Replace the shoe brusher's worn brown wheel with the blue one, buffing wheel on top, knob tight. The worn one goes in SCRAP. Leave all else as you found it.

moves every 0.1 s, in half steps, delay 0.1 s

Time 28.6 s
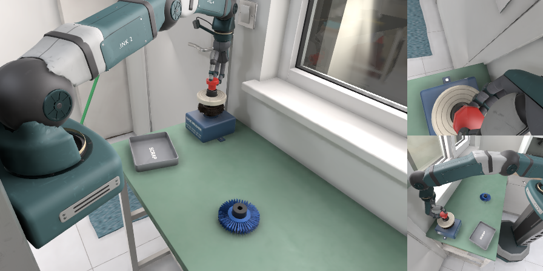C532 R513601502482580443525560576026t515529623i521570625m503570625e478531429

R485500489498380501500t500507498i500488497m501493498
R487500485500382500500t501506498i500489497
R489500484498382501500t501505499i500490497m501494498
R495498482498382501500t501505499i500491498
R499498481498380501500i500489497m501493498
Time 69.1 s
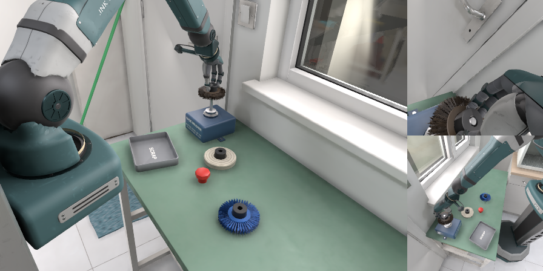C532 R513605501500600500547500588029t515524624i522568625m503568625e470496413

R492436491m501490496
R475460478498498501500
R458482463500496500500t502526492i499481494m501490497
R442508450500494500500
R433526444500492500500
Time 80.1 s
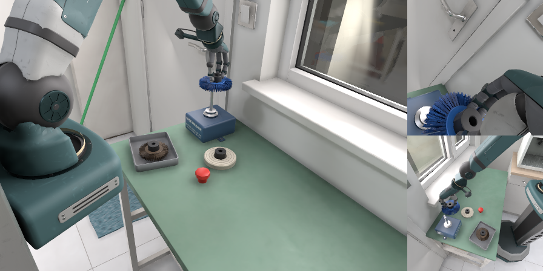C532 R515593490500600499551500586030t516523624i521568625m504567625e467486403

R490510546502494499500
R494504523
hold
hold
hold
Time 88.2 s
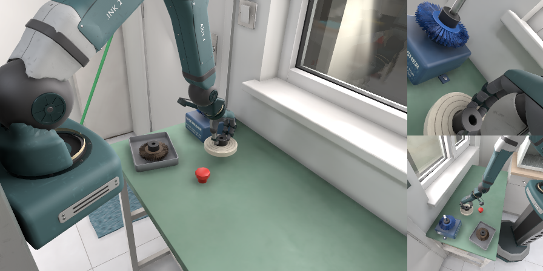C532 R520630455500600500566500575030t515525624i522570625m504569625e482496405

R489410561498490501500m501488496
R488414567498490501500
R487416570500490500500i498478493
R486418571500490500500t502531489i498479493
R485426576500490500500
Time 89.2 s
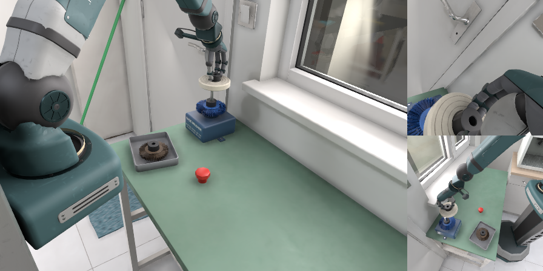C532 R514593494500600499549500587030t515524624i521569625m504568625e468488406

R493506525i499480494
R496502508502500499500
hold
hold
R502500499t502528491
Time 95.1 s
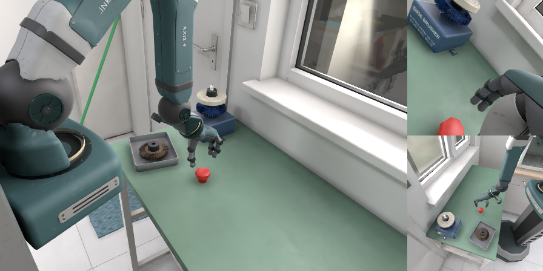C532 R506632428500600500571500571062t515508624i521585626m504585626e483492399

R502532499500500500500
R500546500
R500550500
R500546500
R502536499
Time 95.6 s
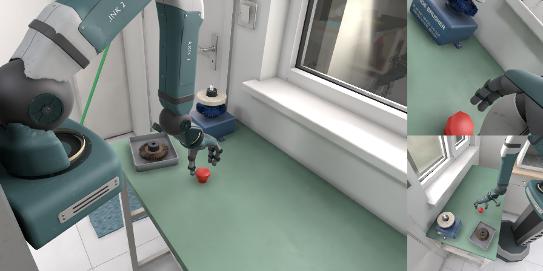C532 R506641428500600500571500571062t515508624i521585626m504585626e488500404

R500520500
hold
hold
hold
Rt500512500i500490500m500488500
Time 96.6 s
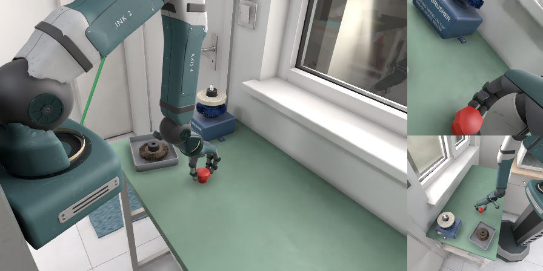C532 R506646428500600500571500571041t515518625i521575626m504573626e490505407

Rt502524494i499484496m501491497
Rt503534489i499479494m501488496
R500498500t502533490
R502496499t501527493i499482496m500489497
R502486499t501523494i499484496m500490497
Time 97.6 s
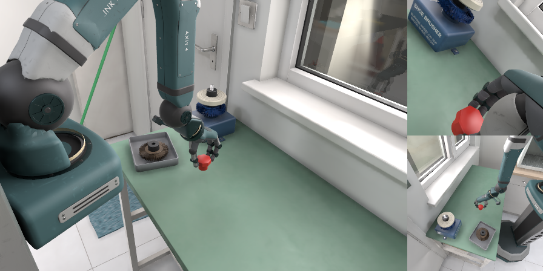C532 R506632430500600500570500571038t515519624i521573625m503572625e484494401

R506428571500488500500
R506436583498488501500
R507440588500488500500
R505442589500488500500
R505442589500488500500
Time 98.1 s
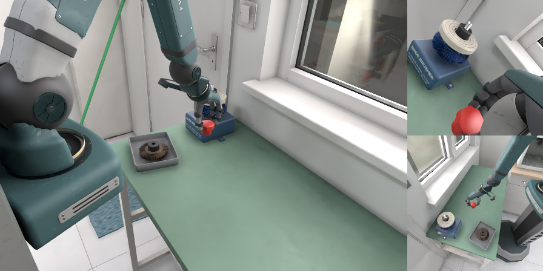C532 R509614450500600500562500579038t515519624i521573625m503572625e471482395

R504442587500490500500
R505442589502490499500
R505442589502492499500
R506448590500492500500
R505460596500492500500
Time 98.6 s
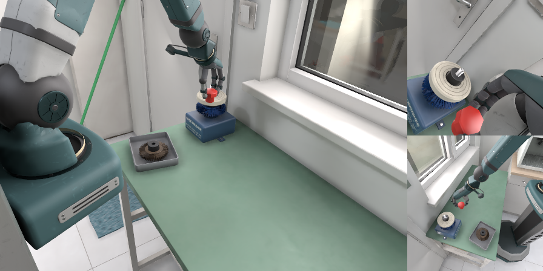C532 R511598474500600500554500584038t515519624i521573625m503572625e466481396

R506478598500492500500
R507498595502492499500t500526493i500483496
R506508579502494499500t501529492i500481496m501489497
R504510558t501532490i499479494m501487496
R501508533502498499500t502533490i499478494
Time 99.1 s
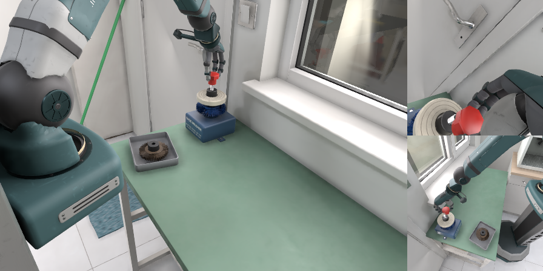C532 R513595498500600499548501588038t515519624i522573625m504573626e468489407

R500504514t502530491i499480494m501488496
Rt502524494i499485496m501490497
hold
Rm500490497
R499502498
R498504501
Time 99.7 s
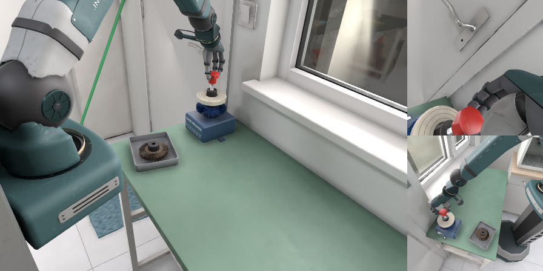C532 R513596501500600500547500588038t514519624i521573625m504573626e468492410

R498506501
R500508500500500500500
R499510498
R500510500
R500510500
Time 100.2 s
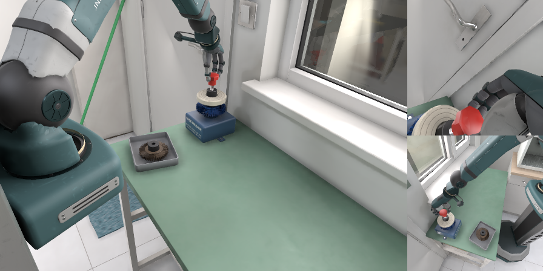C532 R512598501500600500547500588038t514519624i521573625m504573626e469493411

R500510500
R500510500
R500508500
R500506500
hold
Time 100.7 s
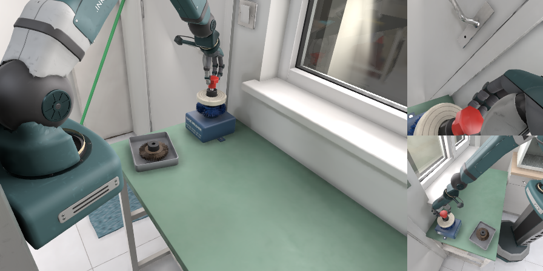C532 R513600501500600500547500588038t514519624i521573625m504573626e469494412

Rt503526493i499483496
Rt503527493i499482496m501489497
Rt503524494i499484496m501490497
hold
Rt503527493i499482496m500489497
R499500498t502514497i500491498m500494498
Rt499500500i500500501m501500500
R498500497t500498500i500502500m500502500
Rt500496500i500504500m500504500
R499500498499498498500t500490500i500509499m500510500
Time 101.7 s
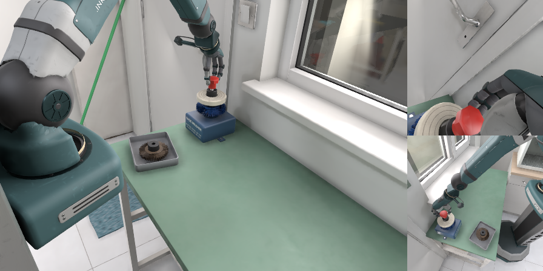C532 R513601501500600500547500588043t514518624i522576626m504576626e469494412

Rt501490500i500511499m500512499
R498500501497490495500t501494500i500507499m500508499
R497500502490476485500i500502500m500502500
R495500503480454475500
R492502503471432464500
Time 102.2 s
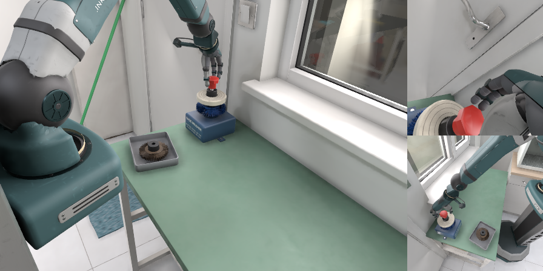C532 R512601501509600495534502594063t515508624i522586625m504586625e469494412

R492504503461418464500m500499500
R494504502452414470500
R494504502446414479500
R496504501442414489500
R499502498443412498500
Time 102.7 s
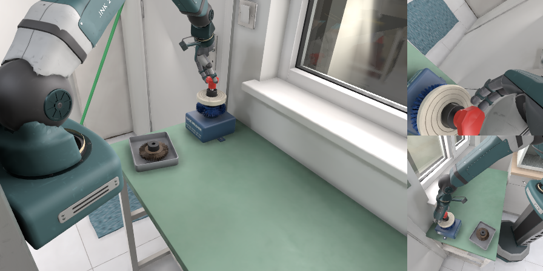C532 R512601500545586477465541584062t515508624i522585625m504585625e468500418

R501500497448410502500
R501500494459406504500
R500500493473402504500
R500500490485398503500
R502500489494396502500
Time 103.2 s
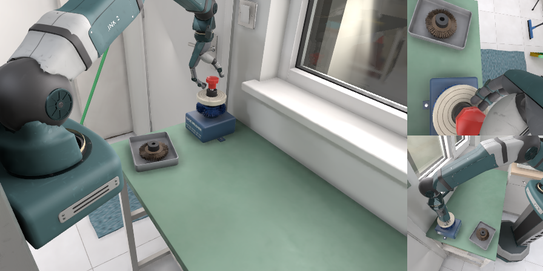C532 R512601500560580495421561509062t515508624i522585625m504585625e470514426

R505500489498394501500
R506500491500396500500
R507500493500408500500
R505498497500428500500
R503500498500454500500
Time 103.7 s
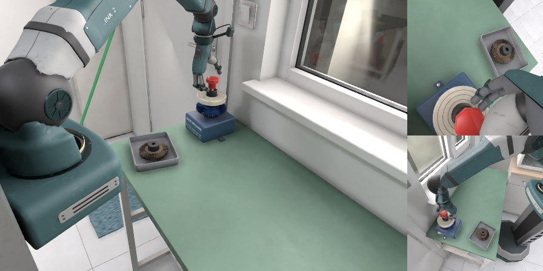C532 R513601499541580544445560442062t515508624i522585625m504585625e470507422

R503500501500480500500
hold
R500500500
hold
Rt500513500i500488500m500488500
hold
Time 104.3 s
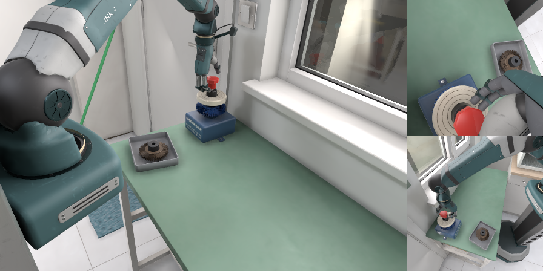C532 R513601500534580549454560434056t515511624i522582625m504582626e470506422

Rt500511500i500488500m500487500
R500498500500502500500t500509500i500495500m500494500
Rt500497500i500495500m500494500
Rt500503499i499497499m500497499
R500500500500502500500t500504499i499497499
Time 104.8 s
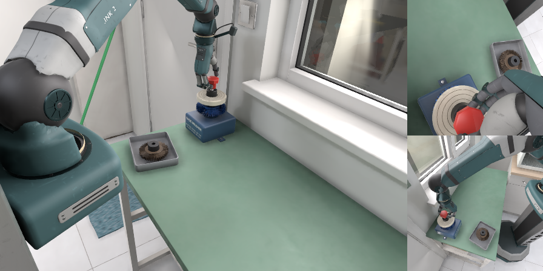C532 R513601500535580549454560435036t515519625i522570625m504570626e470506422

hold
R500500500500518500500t500506499i500496500m501496499
R497500502500550500500
R495500506500580500500
R495502511500602500500t502504500i500497499m500495499
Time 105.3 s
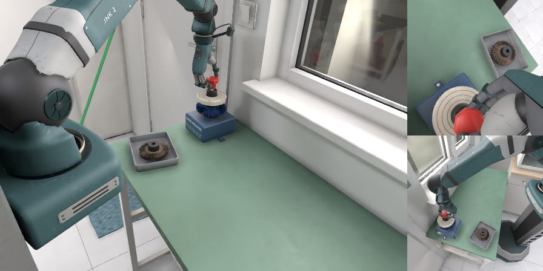C532 R513601499546580538439560449031t514523624i521568625m504570626e470507422

R496502512500616500500t502503500
R499502513500620500500t501503500m500495499
R502500511502620499500
R507500510502618499500t501504500
R508500509500620500500t501504499
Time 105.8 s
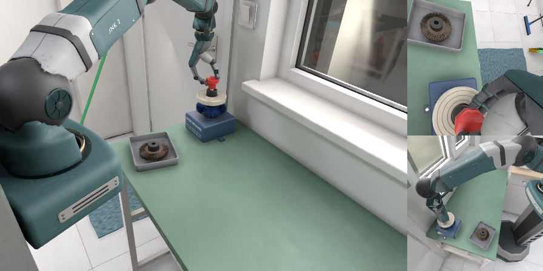C532 R512601500556580478426560529030t514524624i521568625m504571626e470517428

R512500506500620500500t501504499i500496499
R512500504500620500500t501505499i500495499
R514500500500620500500t501506499i500494499m500493498
R515500497500622500500t502506499i499493499
R515500494500622500500t501506499i499492498m500491498
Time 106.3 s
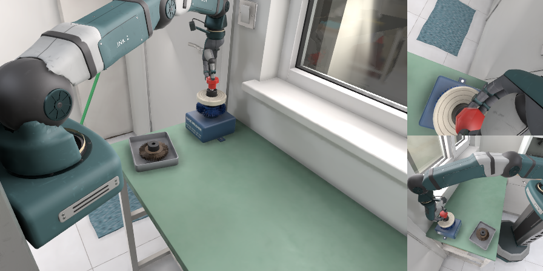C532 R512601502505580440493560580028t514527623i522569625m504572626e475530430

R513500491500620500500t501507499i499491498
R511500488500620500500t501508498
R510500486498620501500t501508498i500489497m501490497
R508500483498620501500t501509498
R502500482500620500500t500508498i499489497
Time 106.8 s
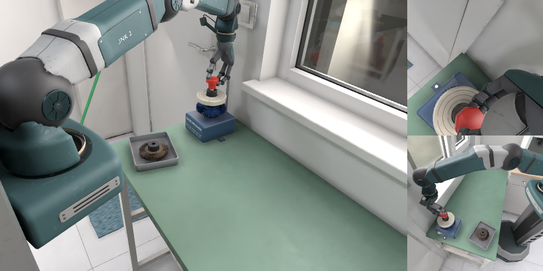C532 R513601502448580470569560540027t516528623i522569625m504572626e479526427

R499500481500620500500t499508498
R496500483500620500500t499507498i499490498
R493500483498620501500
R490500485498618501500
R488500489500618500500
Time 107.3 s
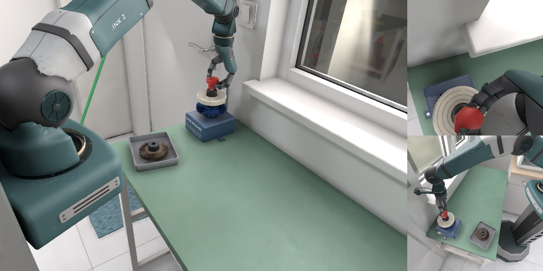C532 R514601501450580534566560456027t516528623i522568625m504571626e477511421

R486498490500620500500t498507498i499492498m500493498
R484498494498620501500
R486498497498610501500
R486500500500594500500t499506499
R488498501500566500500
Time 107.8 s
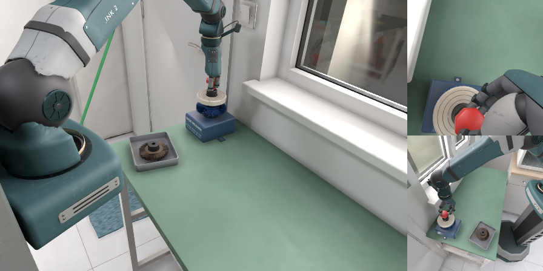C532 R514601500505580560493560421027t515528623i522568625m504571626e472505419

R494498502498530501500
hold
R497498502500500500500t499505499i499493498m500494499
Rm500495499
Ri499494498
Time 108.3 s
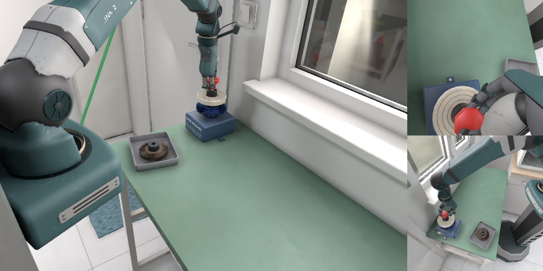C532 R513601499518580558477560424027t515527623i522568625m504570626e471505420

Rt500502499i499497499m500498499
Rt500501500i501500500m501500500
R499500503t500498500i500502500m500502500
R498502501500498500500t499495500i500503500m500504500
R500504500500480500500t499488501i499510500m500510500
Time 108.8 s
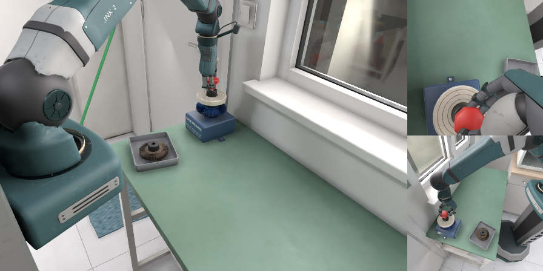C532 R513601500517580558477560424030t515527623i522571626m504572626e471505420

R504504499500450500500t500482501i499514500m500511500
R508504502500420500500t500487501i499510500
R511502502500398500500t500494500i500504499m500503499
R511500505500386500500
R507500507500382500500t500501500i500499500
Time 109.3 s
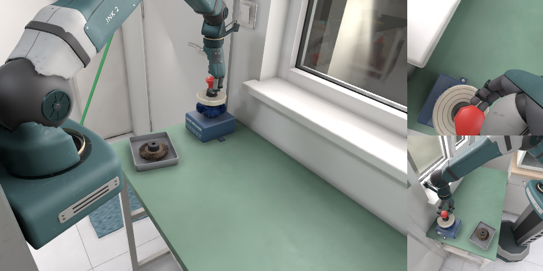C532 R513602500479580556529560426058t515510624i521583625m504583625e473506420

R506500508500380500500
R504500509500380500500
R504500512500382500500
R501500512500382500500
R498500511500380500500
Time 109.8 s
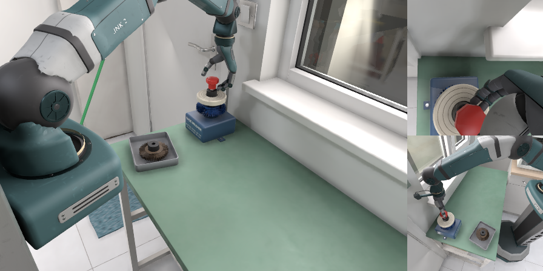C532 R513602501440580505579560493057t515511624i521583625m504583625e478515423

R494500509502380499500
R491500508502382499500
R490500507500382500500
R491500504500382500500
R489500502500380500500
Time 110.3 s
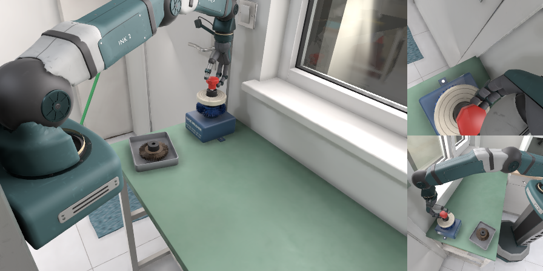C532 R513602501475580445533560573057t515511624i521582625m504583625e478530429

R487500499500380500500
R488500496500382500500
R491498494500382500500
R492500491500382500500
R493500490500380500500
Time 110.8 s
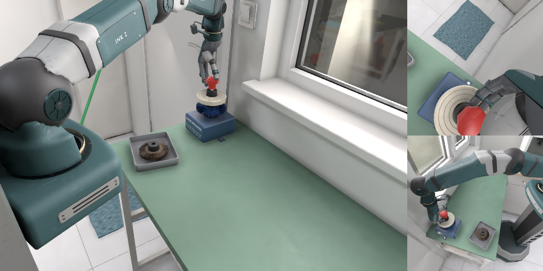C532 R512602500533580450456560567057t515511624i521582625m504583625e474527430

R495498489498382501500
R498498489498382501500
R502500489500382500500
R504500488500380500500
R505498489500382500500
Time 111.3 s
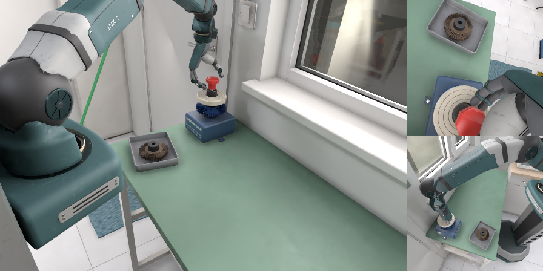C532 R513602500560580508421560490057t515511624i521582625m504583625e470514426

R506500491500390500500
R507500493500404500500
R505500497500434500500
R503500501500470500500
hold
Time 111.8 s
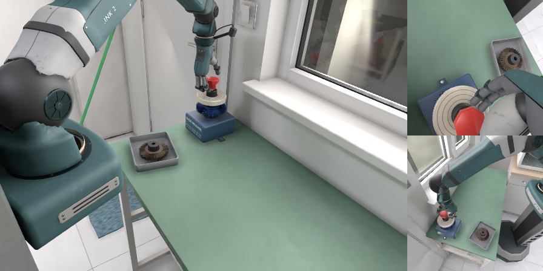C532 R513602500535580550454561435057t515511624i521582625m504583625e470506422

hold
hold
R500498500t500512500i500488500m500488500
hold
R500496500t500511500i500488500m500488500
R499496498500502500500t501503499i500497499m500499500
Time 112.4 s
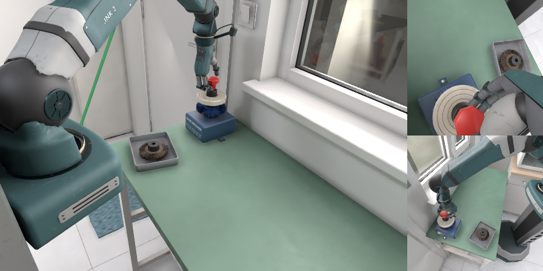C532 R513602500535580550454560435040t515519625i521574626m504574625e470506422

Rt501504499i500497499m500500499
R500498500500508500500t501506499i500495499m500498499
R498498501500534500500t500507499
R495498503500564500500i499494499m500497500
R494498509500592500500t501507499i499493499m500496500
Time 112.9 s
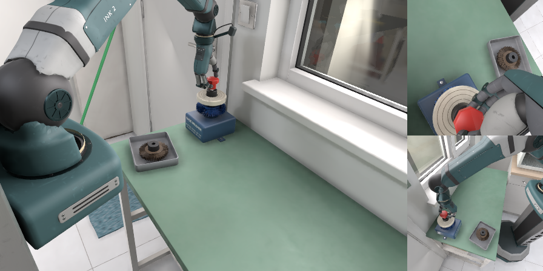C532 R513601499540580545447560441029t515526624i522569625m504571625e470506422

R495500511500610500500i499492498m500495499
R496500512500618500500t501507499i500491498
R501500512500620500500t501508498i500490498m501494499
R504500512500620500500t502509498
R507500510500620500500t502510497i499490497m501493498
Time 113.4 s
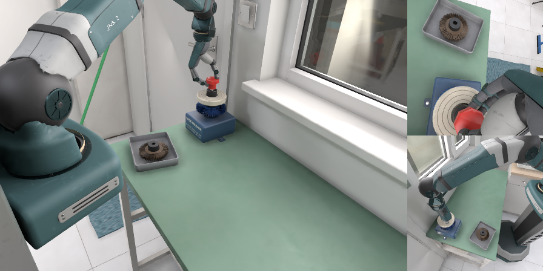C532 R512601500560580491421560512027t515528624i522568625m504571625e470516427

R510500508500620500500t502511497
R512500504500620500500t502508498i499491497m500494498
R513500501500618500500t502506499i499492498m500495499
R513500498500620500500m500493498
R514500495500620500500t503506499i499490498
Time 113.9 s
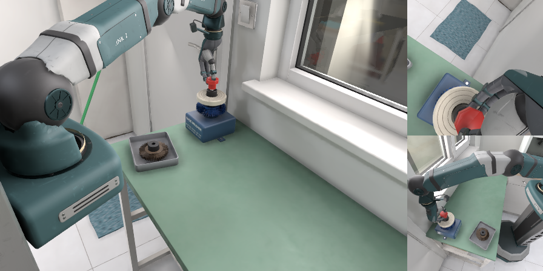C532 R512601501512580441485560578026t514529623i521569625m503572625e476531430

R514502493500620500500i499489497m501492498
R512502489500620500500
R510502486500620500500
R509502484500620500500
R505502482500618500500
